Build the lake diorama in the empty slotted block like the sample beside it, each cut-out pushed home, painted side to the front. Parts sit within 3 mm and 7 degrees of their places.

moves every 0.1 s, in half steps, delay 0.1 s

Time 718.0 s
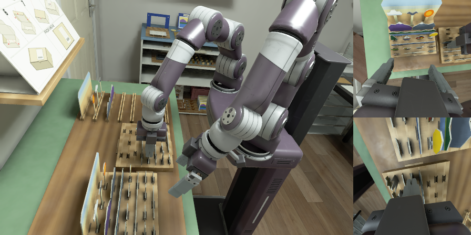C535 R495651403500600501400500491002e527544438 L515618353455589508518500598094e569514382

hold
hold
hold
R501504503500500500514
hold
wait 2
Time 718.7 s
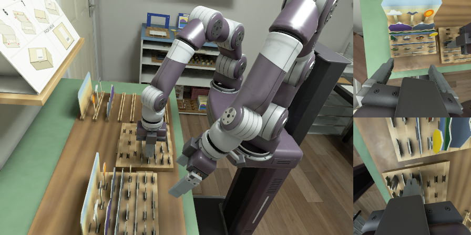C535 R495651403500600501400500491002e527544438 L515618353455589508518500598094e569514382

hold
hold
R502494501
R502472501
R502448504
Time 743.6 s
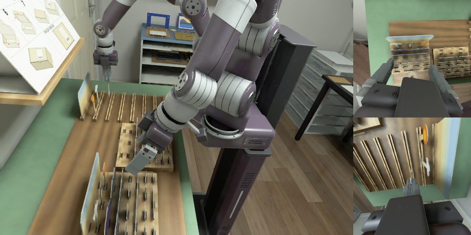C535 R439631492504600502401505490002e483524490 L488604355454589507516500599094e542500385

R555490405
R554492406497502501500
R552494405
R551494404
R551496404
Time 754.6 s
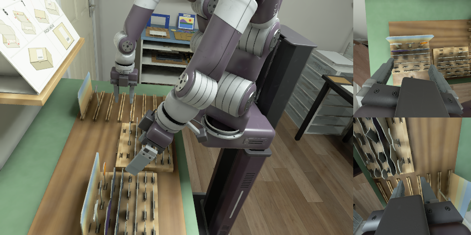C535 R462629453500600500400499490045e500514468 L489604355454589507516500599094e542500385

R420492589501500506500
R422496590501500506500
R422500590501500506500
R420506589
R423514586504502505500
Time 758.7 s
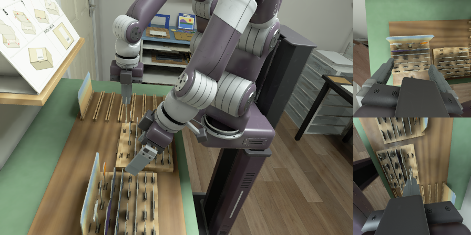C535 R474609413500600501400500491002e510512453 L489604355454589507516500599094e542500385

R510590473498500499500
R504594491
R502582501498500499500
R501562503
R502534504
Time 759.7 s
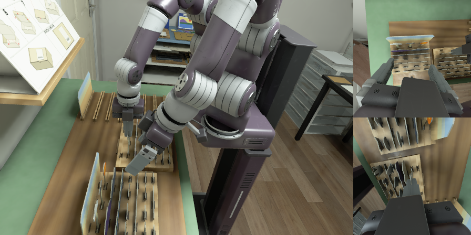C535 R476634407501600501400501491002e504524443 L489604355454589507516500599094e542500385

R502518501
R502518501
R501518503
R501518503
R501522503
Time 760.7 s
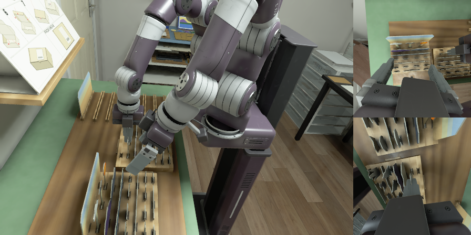C535 R476640407500600501400500491002e502528440 L489604355454589507516500599094e542500385

hold
hold
R502506504499500502514
hold
R501506503
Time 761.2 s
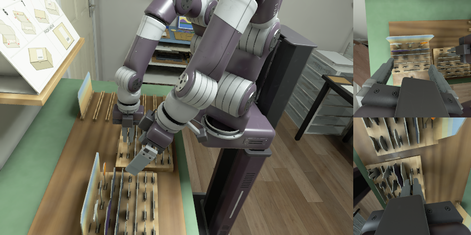C535 R476641407500600500400500491016e502528441 L489604355454589507516500599094e542500385

hold
hold
hold
R501494503 L501494503
R501482503e497482498 L501482503e500484500
R501464503e497464498 L501464503e498466499
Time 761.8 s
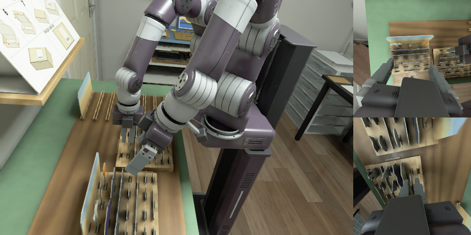C535 R475641407500600500400500491016e502528440 L488603355454589507516500599094e542500385

R502450501e498452499 L502450501e500452500
R503444502e502448501 L503442502e504450505
R502442501e503448502 L503440502e506450506
R501448503e500452500 L501448503e502452501
R501454503e498456499 L501454503e498454496
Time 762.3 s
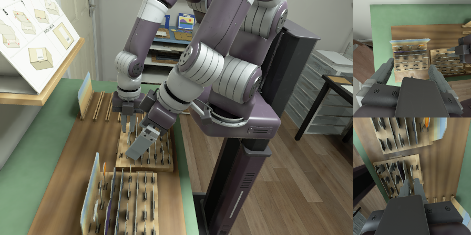C535 R476627407500600500400500491016e502516441 L489590355454589507516500599094e543488386

R501462503e496460495 L501462503e494456491
R502478501e496474495 L501476503e494470491
L501492503
R501498503
hold
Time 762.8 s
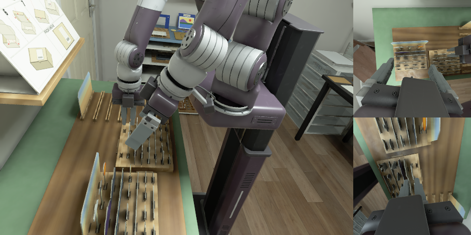C535 R476622407500600500400500491016e501508440 L488584355454589507516500599094e542480385

hold
R501498506500500500517
R497498527
R493496555498500499500
R486494584
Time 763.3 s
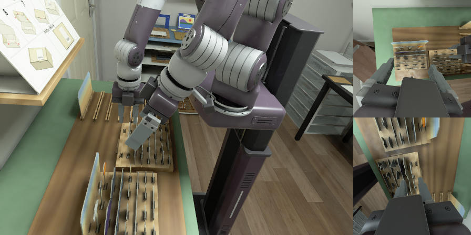C535 R475621410500600500400500491033e501508441 L488584355454589507516500599094e542480385

R480494604497500501500
R476494613
R473494614498500499500
R469496613498500499500
R464496613
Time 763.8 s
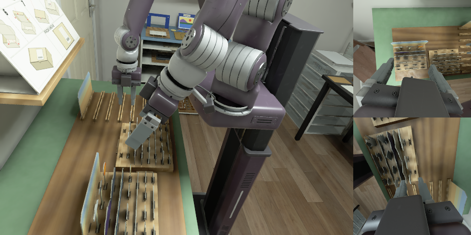C535 R468620440502600496400501490033e495502460 L488584355454589507516500599094e542480385

R464498613499500502500
R460498612
R455500609499500502500
R450500609
R445502605500500500500
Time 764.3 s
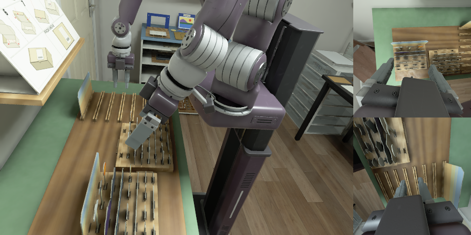C535 R458620465501600494400501490033e490501474 L488584355454589507516500599094e542480385

R439502601500500500500
R431504594500500500500
R425506589499500502500
R414510580499500502500
R405512569499500502500
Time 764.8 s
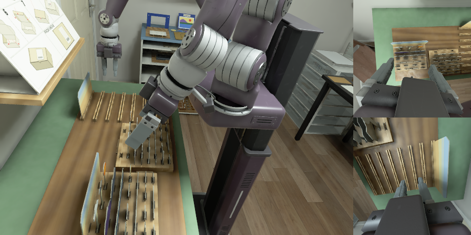C535 R440621489502600492400501490033e482507490 L488584355454589507516500599094e542480385

R398516550500500500500
R396522535500500500500
R414540518
R441558507
R469566499
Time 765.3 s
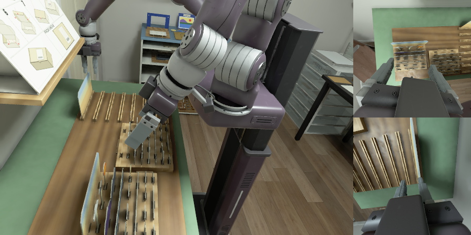C535 R417629499503600491401502490033e469525497 L488584355454589507516500599094e542480385

R489558498
R498534499
R501512498
hold
hold
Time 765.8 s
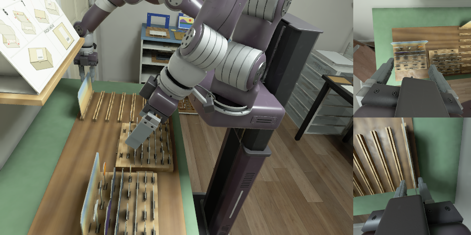C535 R414639499502600491400501490033e465536497 L488584355454589507516500599094e542480385

hold
R502498501
R502498501499500502467
hold
R503498499500500500500
hold
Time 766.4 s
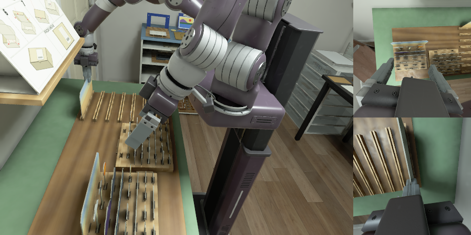C535 R414639499502600491400501490001e465536497 L488584355454589507516500599094e542480385

R503486499
R502464501
R518446502
R548444503
R574454489
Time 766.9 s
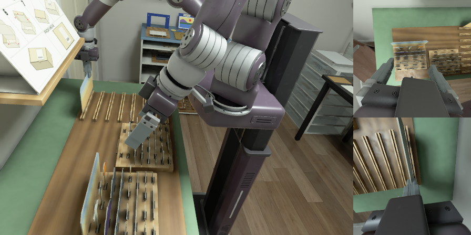C535 R416632499502600491400501490001e467530497 L488584355454589507516500599094e542480385

R585464465
R586474442
R580482426
R574488417
R569490413
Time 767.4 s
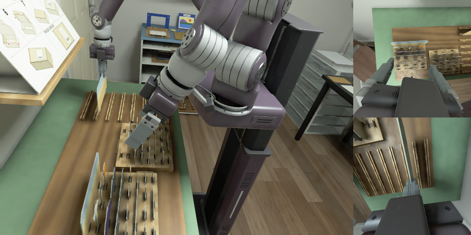C535 R436624487501600491400500490001e477513491 L488584355454589507516500599094e542480385

R565492411
R563494407
R560496405
R555498405
R554500404
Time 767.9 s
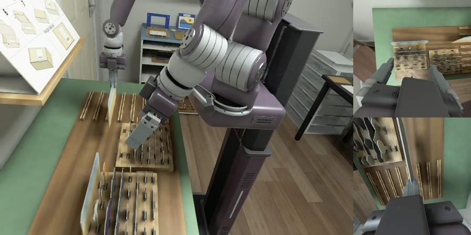C535 R452623463501600492400500490001e485506477 L488584355454589507516500599094e542480385

R554502404
R551506404
R547512406
R537520421498500499500
R524528449
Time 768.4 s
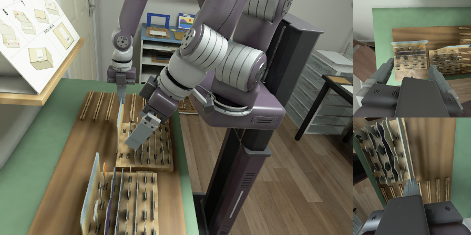C535 R465625439501600492400501490001e491506462 L488584355454589507516500599094e542480385

R512526474
R505516492
hold
hold
hold
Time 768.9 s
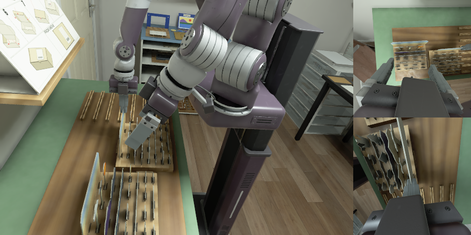C535 R467630434502600491400501490001e491510456 L488584355454589507516500599094e542480385

R502506501
R500516500
R500518500
R500514500
R502512501
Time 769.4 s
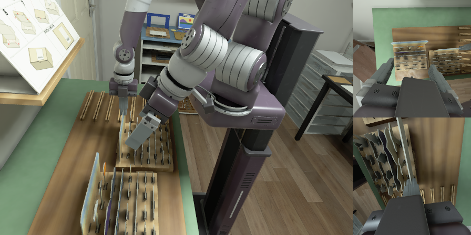C535 R467633434502600491400501490001e490512455 L488584355454589507516500599094e542480385

R503510502
R502510501
hold
hold
hold
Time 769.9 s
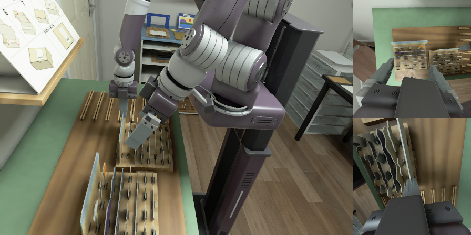C535 R467635434502600491400501490001e489514455 L488584355454589507516500599094e542480385

R502504501
R502512501
R502518501
R502520501
R502510501
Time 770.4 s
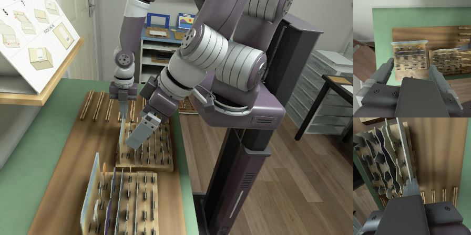C535 R467637434502600491400501490001e488515454 L489584355454589507516500599094e542480385

R502504501
hold
hold
hold
hold
R502502501500502500515
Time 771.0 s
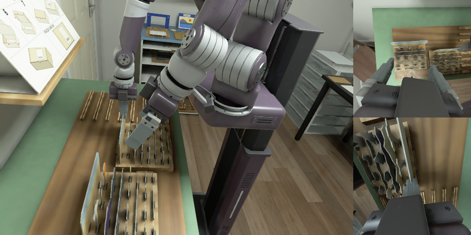C535 R467637434502600491400501490001e488515454 L488584355454589507516500599094e542480385

hold
hold
R502500501
R502490501
R502472501
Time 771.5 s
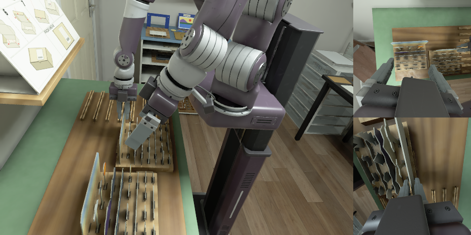C535 R467637434502600491400501491016e488516454 L488584355454589507516500599094e542480385

R502454501
R502444501
R503454502501498498500
R501476503
hold
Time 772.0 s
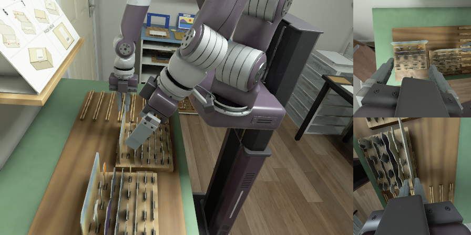C535 R467627434502600491400501491016e492507457 L488584355454589507516500599094e542480385

hold
hold
R505490522500500500540
R510480547500500500540
R516478575500500500540
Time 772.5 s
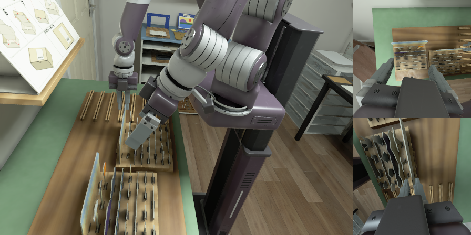C535 R467626435503600491400502490021e492506458 L488584355454589507516500599094e542480385

R521480595500500500540
R523484608500502500533
R523486611502502501500
R521488610502500501500
R523490604
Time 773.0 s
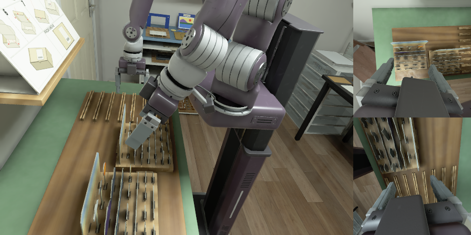C535 R471621459502600490400501491094e496500473 L488584355454589507516500599094e542480385

R520494587
R515496565
R509498537
hold
hold
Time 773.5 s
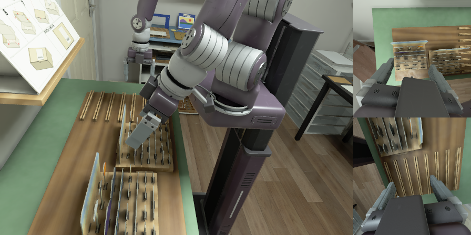C535 R475619478502599490400501491094e500498485 L488584355454589507516500599094e542480385

hold
hold
hold
hold
hold
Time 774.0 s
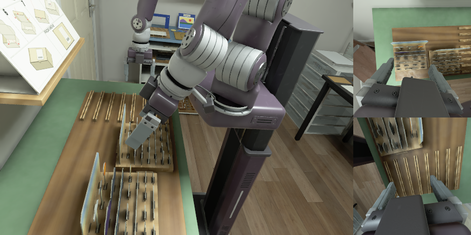C535 R475619478502600491400501491094e500498485 L488584355454589507516500599094e542480385

hold
hold
hold
hold
hold
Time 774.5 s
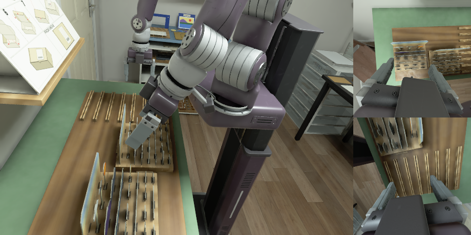C535 R475619478502600491400501491094e500498485 L488584355454589507516500599094e542480385

done
